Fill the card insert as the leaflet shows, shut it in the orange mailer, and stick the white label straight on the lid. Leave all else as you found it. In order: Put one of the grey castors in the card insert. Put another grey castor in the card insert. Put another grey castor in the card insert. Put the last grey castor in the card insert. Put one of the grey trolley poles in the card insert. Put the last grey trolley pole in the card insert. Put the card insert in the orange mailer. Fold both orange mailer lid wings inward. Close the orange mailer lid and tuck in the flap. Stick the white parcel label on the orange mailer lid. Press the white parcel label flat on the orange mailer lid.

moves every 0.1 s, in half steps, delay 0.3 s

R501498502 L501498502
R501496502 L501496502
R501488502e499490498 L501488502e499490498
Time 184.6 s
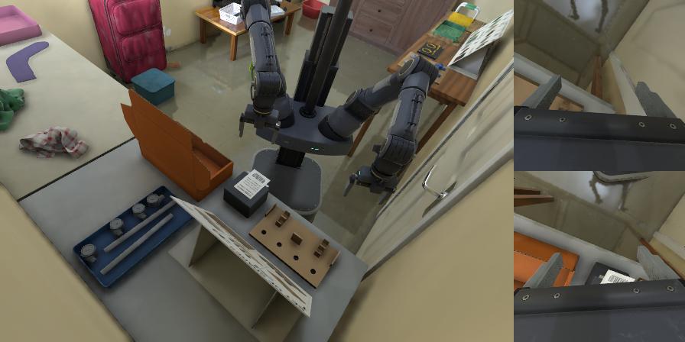C549 R529682444500600500598500481110e518596517 L618686388500600500598500481110e649607457

R501478502e499478498 L499478503e499478498
R501468502e501466497 L499466503e499468498
R501460502e501460497 L501458502e499462498
R501448502e500456500 L501448502e500456500
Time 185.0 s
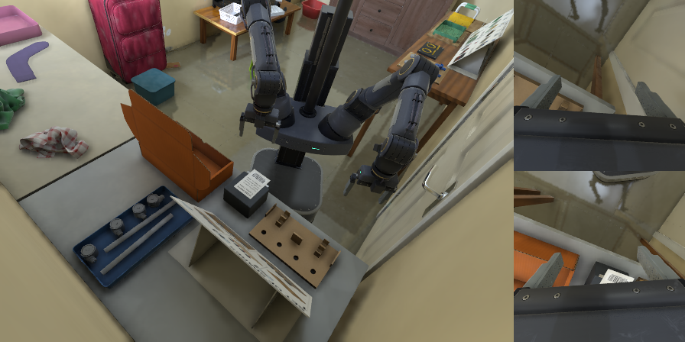C549 R529680443500600500598500481110e518596517 L619684388500600500598500481110e649607457

R499444503e501456502 L501444502e500454500
R499448503e500456500 L499448503e500456500
R501454502e499458498 L501454502e499458498
R500458500e500458496 L500458500e499458498
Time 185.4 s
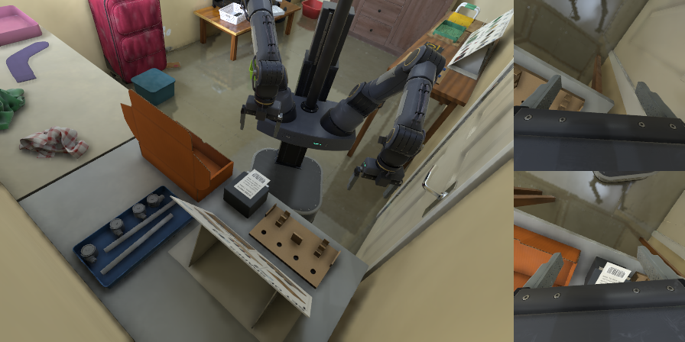C549 R529671444500600500598500481110e518588517 L618675388500600500598500481110e649599457

R501458502e501456497 L500458500e499458498
R501456502e501456497 L501456502e499458498
R501452502e500458500 L501454502e500458500
R501456502e499458498 L501456502e499458498
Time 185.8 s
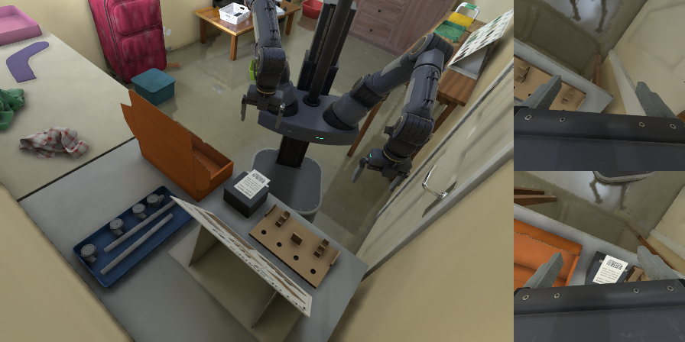C549 R529660443500600500598500481110e518576517 L618665388500600500598500481110e649587457

R501454502e499456498 L499454503e499456498
R501458502e501456497 L501456502e499456498
R501456502e501456497 L501456502e499458498
R501456502e501458497 L501456502e499458498
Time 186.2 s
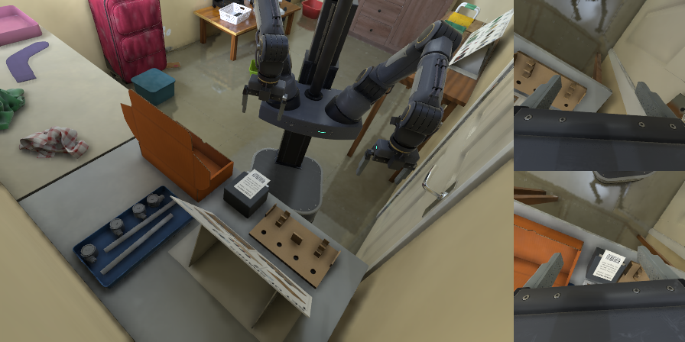C549 R529651443500600500598500481110e518568517 L618656388500600500598500481110e649578457

R501454502e499458498 L501454502e499458498
R501456502e499456498 L501456502e499458498
R499458503e499456498 L501456502e499458498
R501456502e501456497 L501456502e499456498
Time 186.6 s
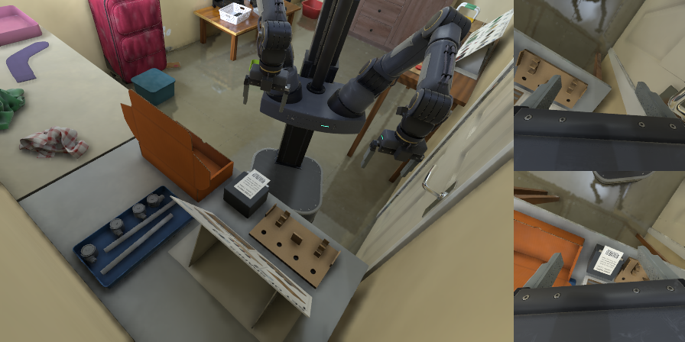C549 R529643443500600500598500481110e518561517 L618648388500600500598500481110e649572457

R501454502e502456499 L501454502e499456498
R501454502e501456497 L499454503e499456498
R501460502e499458498 L499460503e499458498
R501466502e500456496 L501466502e498458496
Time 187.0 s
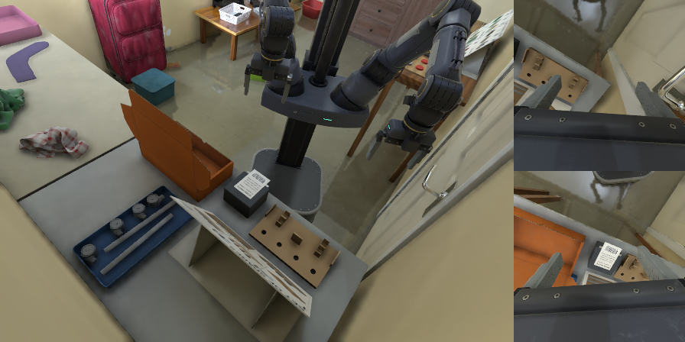C549 R529633443500600500598500481110e518549517 L618638388500600500598500481110e649560457

R502476504e500466496 L502478504e498468496
L502486504
hold
hold
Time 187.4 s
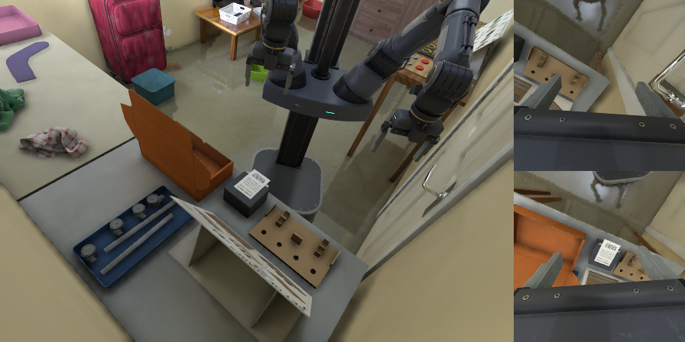C549 R529626443500600500598500481110e518541517 L618631388500600500598500481110e649552457

hold
L501498502
L501498502
L519484519
L547462543
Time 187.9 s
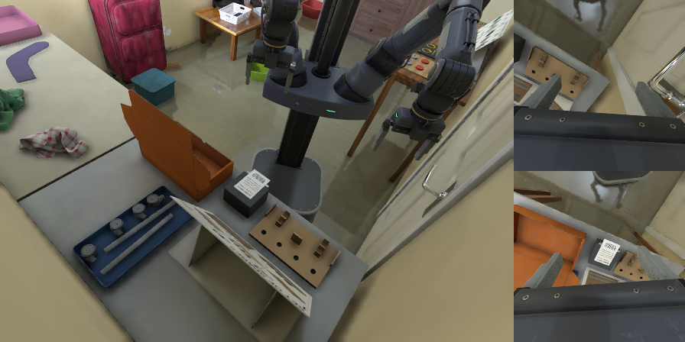C549 R529626444500600500598500481110e518541517 L618630388500600500598500481110e649552457

L571444562
L577440570
L570444565
R498498501 L556456552
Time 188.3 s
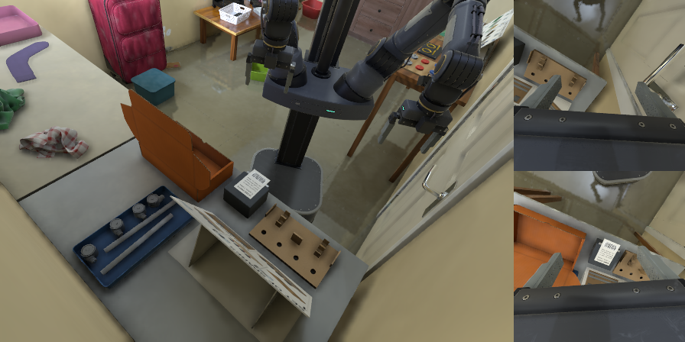C549 R529626444500600500598500481110e518541517 L626624395500600500598500481110e655547466

L535474532
hold
L502498504
hold
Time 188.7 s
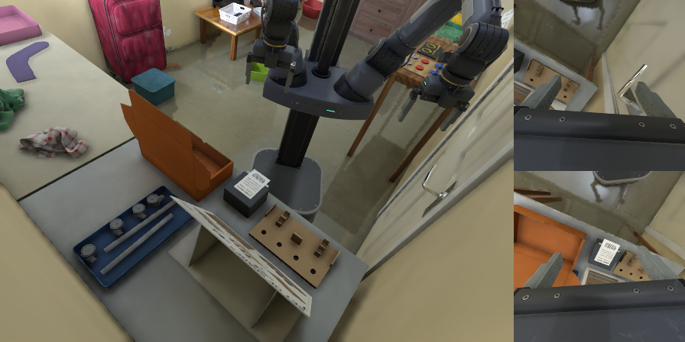C549 R529626444500600500598500481110e518541516 L637615406500600500598500481110e663542479

hold
hold
hold
L500496504
hold
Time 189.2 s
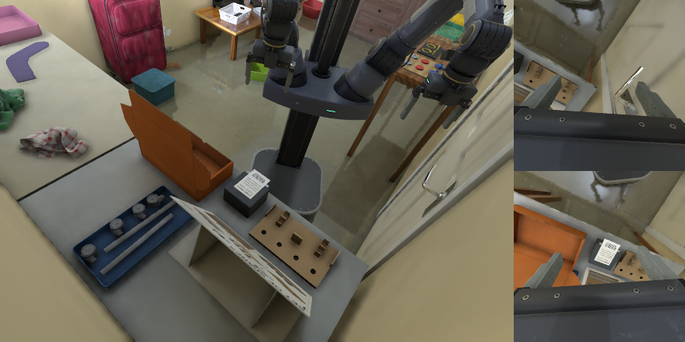C549 R529626443500600500598500481110e518541516 L638615406500600500598500481110e663542479

hold
L501498502
hold
B501499501
B506495503
B514489508
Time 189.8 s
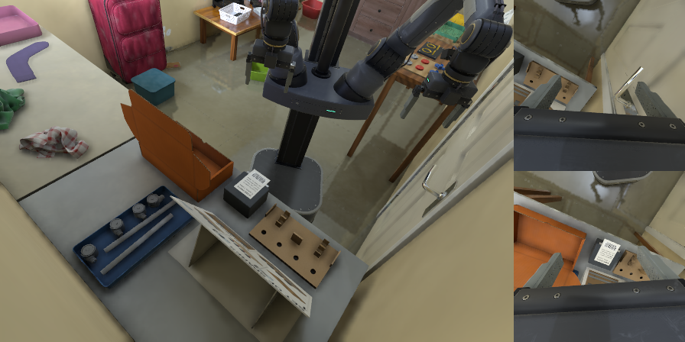C549 R529626443500600500598500481110e518541517 L638615406500600500598500481110e663542479

B524481514
B533475520
B540469524
B546464528
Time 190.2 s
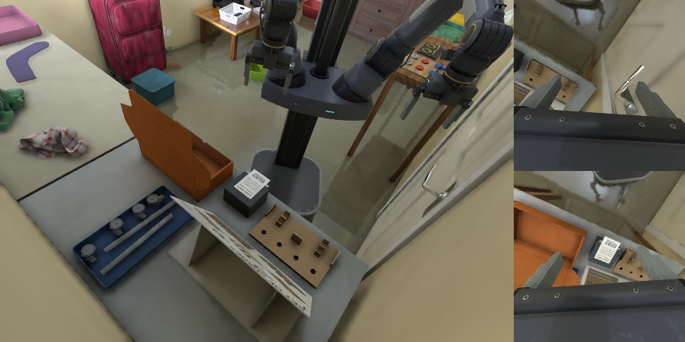C549 R527626438500600500599500483110e513541510 L636615403500600500599500483110e659542476

B552460531
R498500501 B555458532
B556457533
B556458533
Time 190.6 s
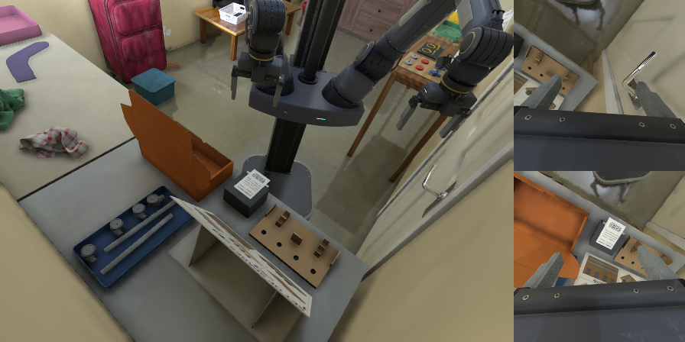C549 R516626417500600500600500491110e498541488 L628615391500600500600500491110e646542465

B554459532
B551462530
B545466527
B538471523
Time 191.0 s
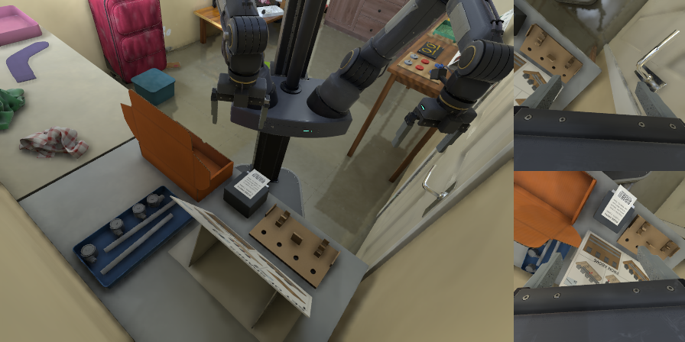C549 R506626390500600500600500500110e482541460 L620615374500600500600500500110e631542451

B529477517
B520484512
B510491506
hold
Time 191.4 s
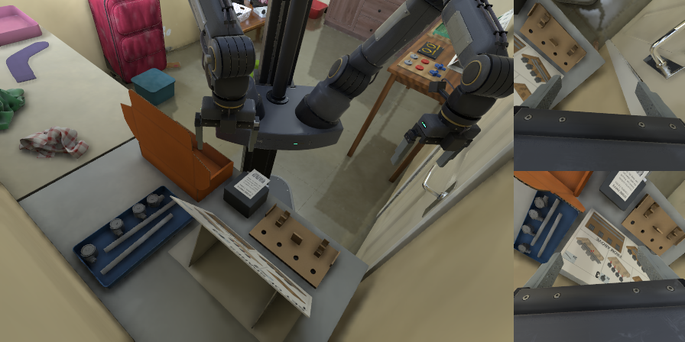C549 R501626371500600500600500507110e472541439 L615615362500600500600500507110e622542440

hold
hold
hold
hold
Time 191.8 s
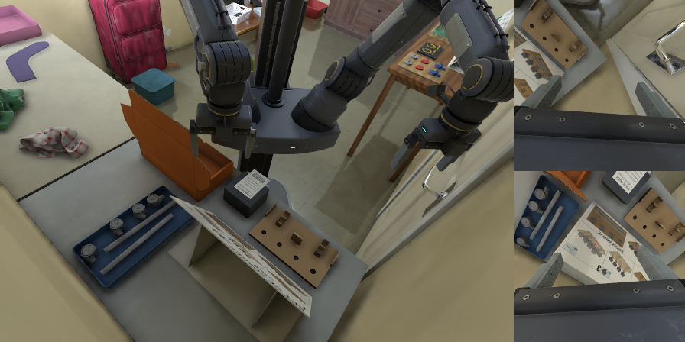C549 R500626369500600500600500508110e470541436 L615615361500600500600500508110e620542438

hold
hold
E497503
E483521
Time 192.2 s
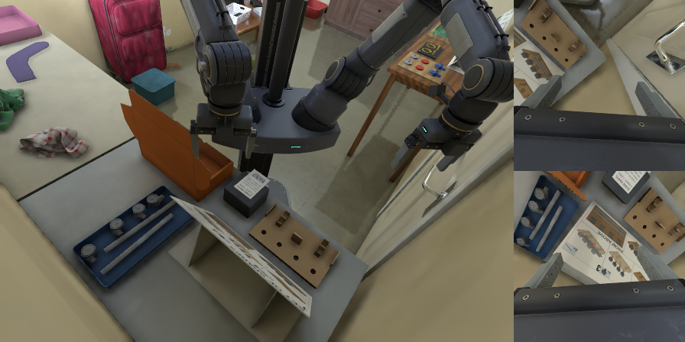C549 R500626368500600500600500508110e470541435 L615615361500600500600500508110e620542438

E458551
E432583
E416602
E418600
E438576
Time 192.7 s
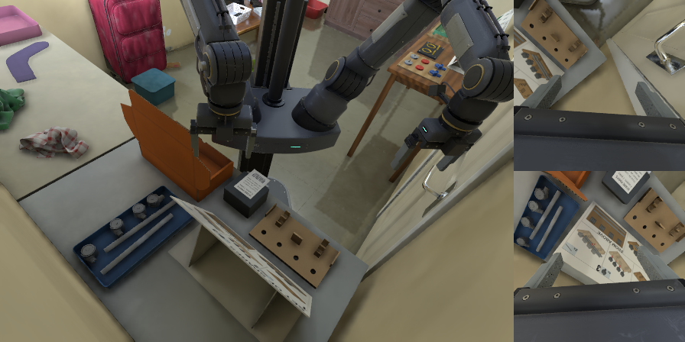C549 R500626368500600500600500508110e470541436 L615615361500600500600500508110e620542438

hold
hold
hold
hold
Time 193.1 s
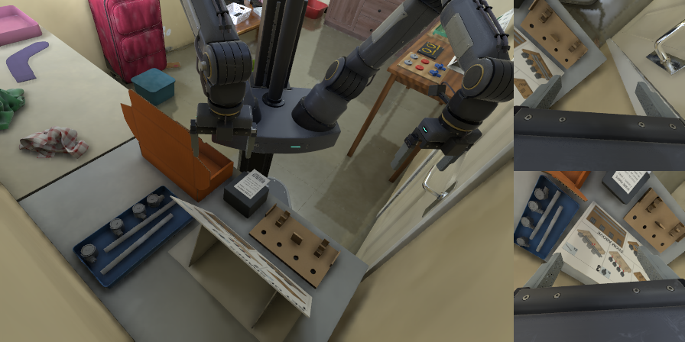C549 R500626368500600500600500508110e470541436 L615615361500600500600500508110e620542438

hold
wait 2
R472518506508520491460
R444538512517540482460
R421554515523558477460
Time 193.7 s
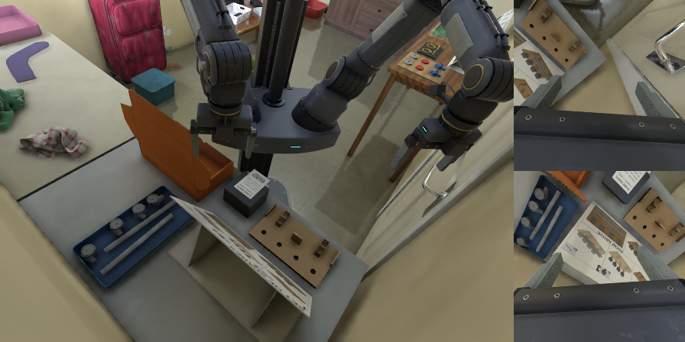C549 R500626368500600500600500508110e470541436 L615615361500600500600500508110e620542438

R412560517526566478500
R405566514526570478500
R407566513524570479460
R409568509521572479472
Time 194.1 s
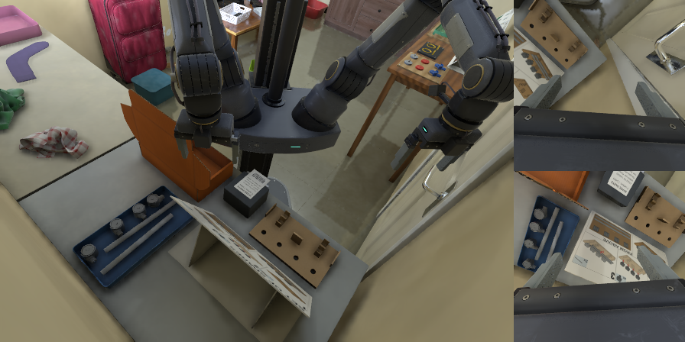C549 R488634370514598511597489477102e468542432 L615615361500600500600500508110e620542438

R409572506519574478500
R414574500515572476500
R418574495512570473500
R420578491511572472500
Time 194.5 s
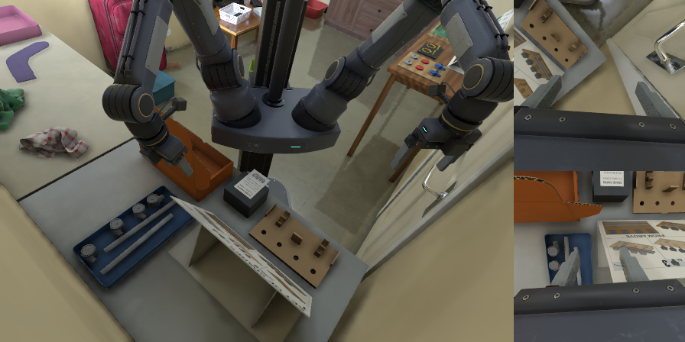C549 R469648371536592515570484431052e462548421 L615615361500600500600500508110e620542438

R422578487509570473500
R422582484509572473500
R425584481507572472500
R425590481507574472500
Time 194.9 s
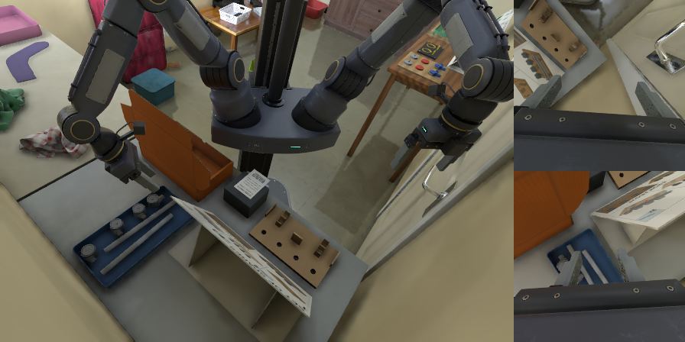C549 R452664369557582500523484404052e450561410 L614615361500600500600500508110e620542438

R423594481505574471500
R425590481503570470500
R431588482501562474500
R455576487499542483500
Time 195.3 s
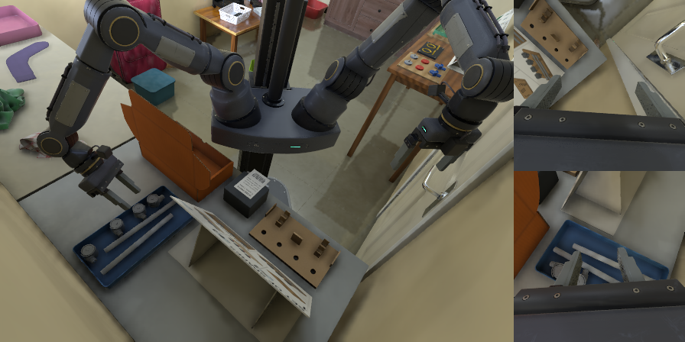C549 R436682365566570473471491405052e435581406 L614615361500600500600500508110e620542438

R480562493498522491500
R496534495499510498500
hold
hold
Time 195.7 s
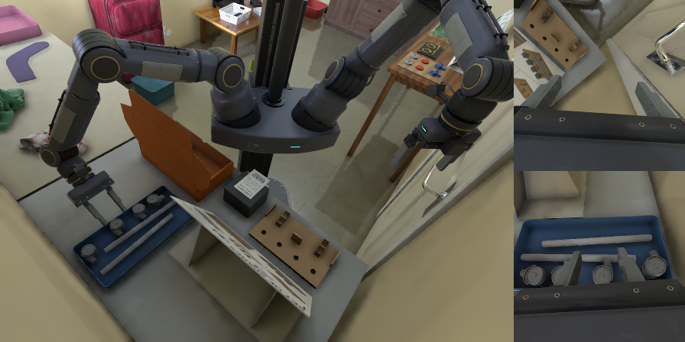C549 R424700361562560450437500422052e425599408 L614615361500600500600500508110e620542438

hold
hold
hold
hold
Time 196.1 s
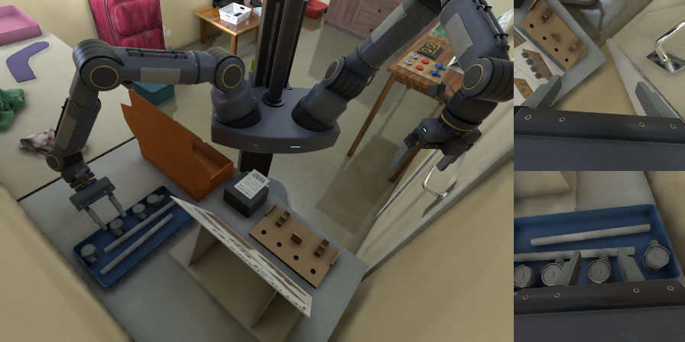C549 R424703361561560448435500424052e425600408 L614615361500600500600500508110e620542438

R504496502
hold
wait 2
R500522507
R500546510500498500500
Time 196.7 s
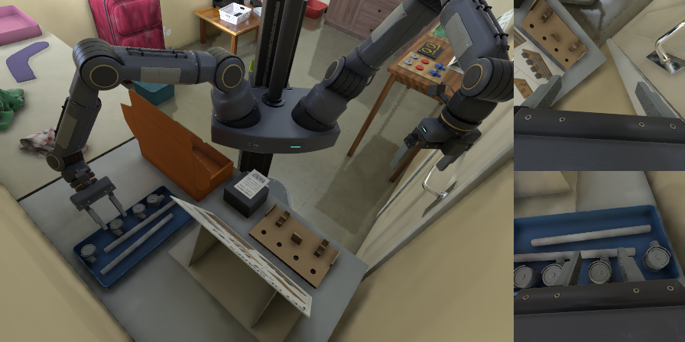C549 R424703361561560448435500424052e425600408 L614615361500600500600500508110e620542438

R502556509
R501548504
R501528502
hold
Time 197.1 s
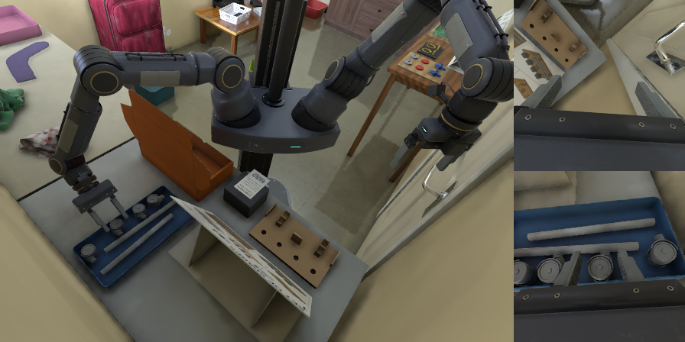C549 R424710362561560449436500423052e423607408 L614615361500600500600500508110e620542438

hold
R501496502500500500460
R501498502500500500460
R501498502500500500460
R502498503500500500460
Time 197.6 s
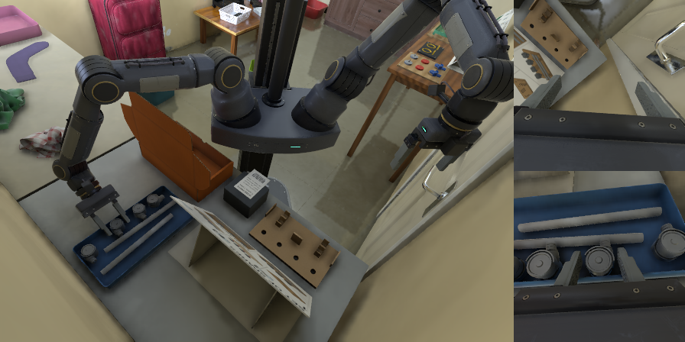C549 R424714362561560449436500423052e423610408 L614615361500600500600500508110e620542438

R501498502500500500490
R501498502500500500490
R501498502500500500490
hold
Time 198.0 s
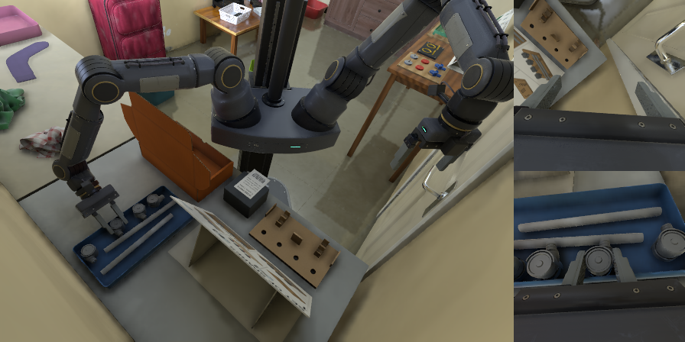C549 R424714362561560449436500423038e423610408 L614615361500600500600500508110e620542438

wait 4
R506452498498498501500
R514408495498494504500
R535382481493480510500
R559388468491466514500
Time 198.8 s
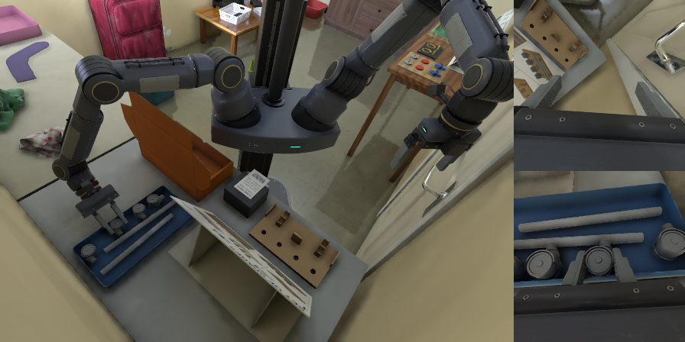C549 R424714362562560449436500423038e423608408 L614615361500600500600500508110e620542438

R571390458488456517500
R577390456485454519500
R578392458483454521500
R580394457482452519500
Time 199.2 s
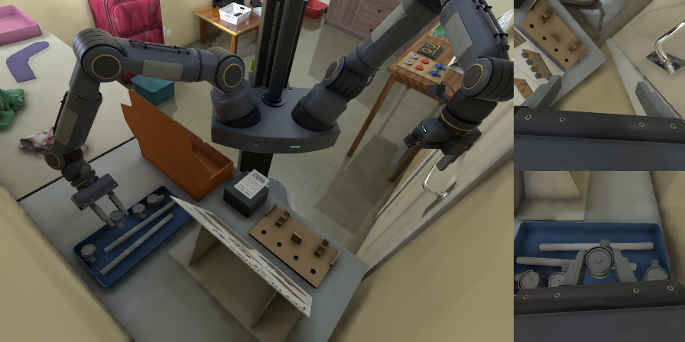C549 R432691357564563456450492414038e432586406 L614615361500600500600500508110e620542438

R583398457482452519500
R584402456480454520500
R587404456477454523500
R591410458477454523500
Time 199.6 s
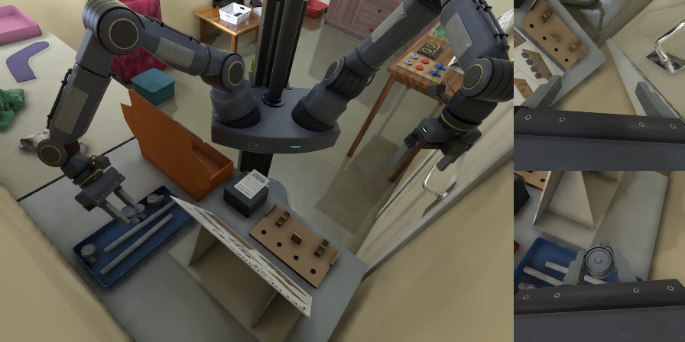C549 R448670349568567470483475405038e444570406 L614615361500600500600500508110e620542438

R600416459478454524500
R607424459478454524500
R615438463478452524500
R621454468478452524500
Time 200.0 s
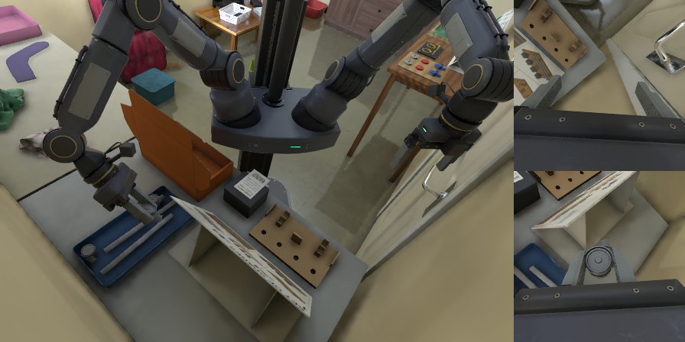C549 R467651340564574481519460410038e456559409 L614615361500600500600500508110e620542438

R626474477477452523500
R633490479476450521500
R630512486477450520500
R630528489476450518500
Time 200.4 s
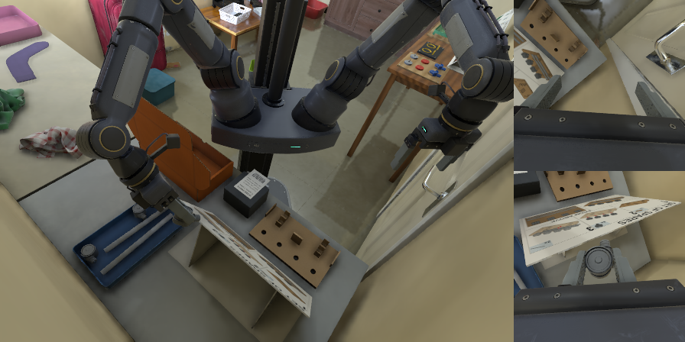C549 R491639333556582489554454430038e466554408 L614615361500600500600500508110e620542438

R629546495475448517500
R623558497472446516500
R614568498472448516500
R611576501471448515500
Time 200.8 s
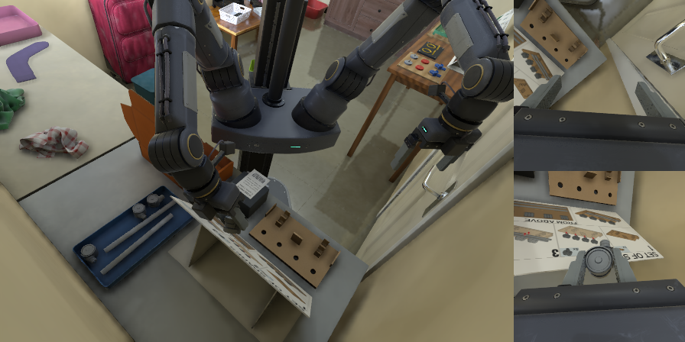C549 R518643330547588494581454463038e477555401 L615615361500600500600500508110e620542438

R607586502471446515500
R600592502471446515500
R594598501469446516500
R590602502468448517500
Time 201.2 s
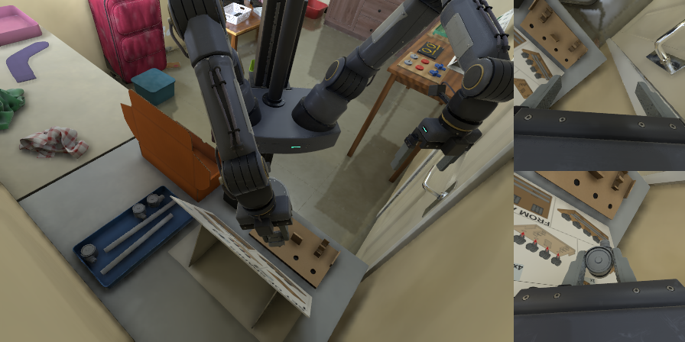C549 R542658330540591492591460505038e489562391 L615615361500600500600500508110e620542438

R582604503469450519500
R580608502469450519500
R574606501469452519500
R563598500471458517500
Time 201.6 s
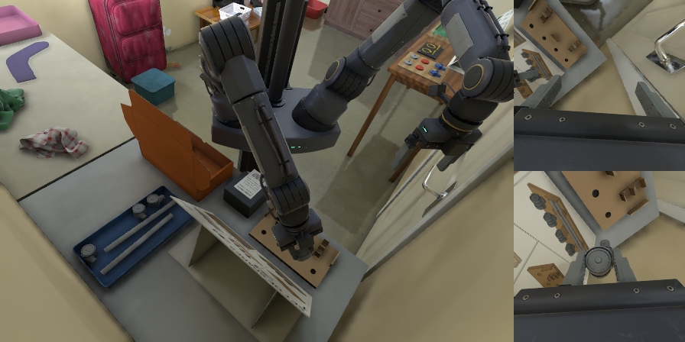C549 R562679331534593487585476547038e506573383 L615615361500600500600500508110e620542438

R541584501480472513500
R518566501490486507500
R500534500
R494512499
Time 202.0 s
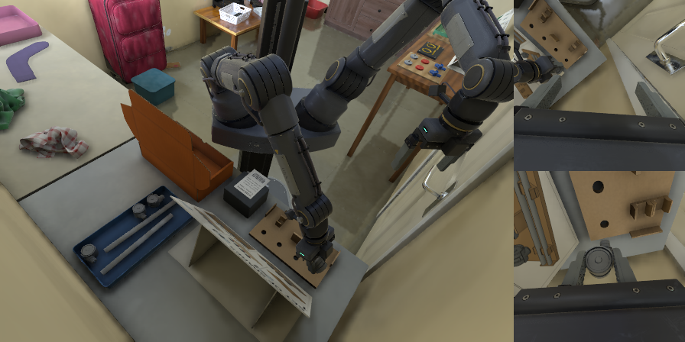C549 R577700332528593478566498575038e525587380 L615615361500600500600500508110e620542438

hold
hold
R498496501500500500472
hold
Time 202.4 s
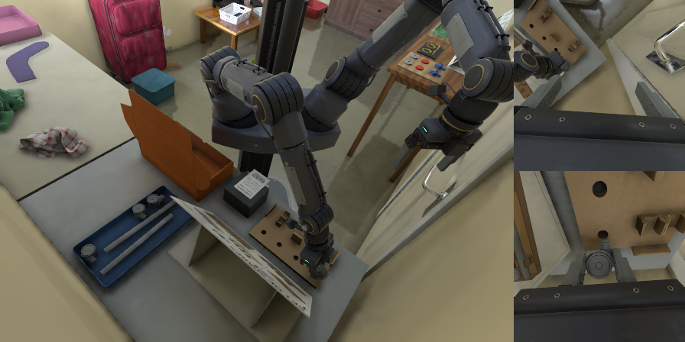C549 R578707332527593477564501577034e527591380 L615615361500600500600500508110e620542438

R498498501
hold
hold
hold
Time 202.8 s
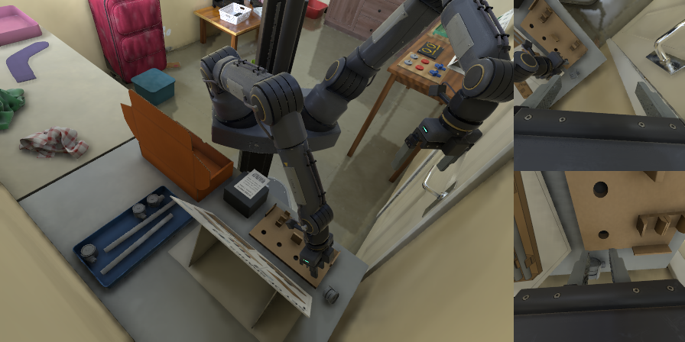C549 R578707332527593477564501577025e527591380 L615615361500600500600500508110e620542438

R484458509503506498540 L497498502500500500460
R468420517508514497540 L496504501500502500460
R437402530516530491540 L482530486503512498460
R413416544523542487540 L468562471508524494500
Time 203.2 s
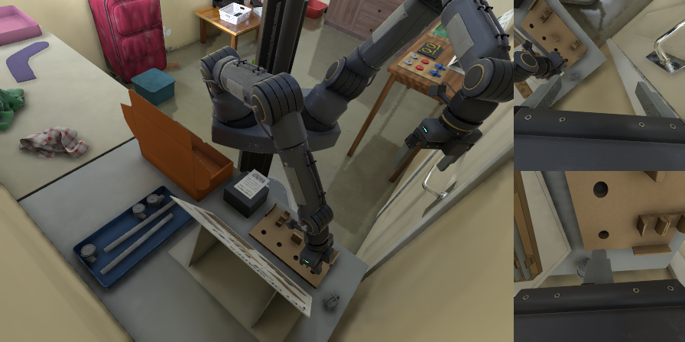C549 R578707332527593477564501577000e526589380 L615615361500600500600500508110e620542438

R395424550526550485529 L456588456512534493500
R392428553528552484500 L452598451512540496460
R390432557529552483500 L454602450512542499470
R388436558529552483500 L457600450510542500500
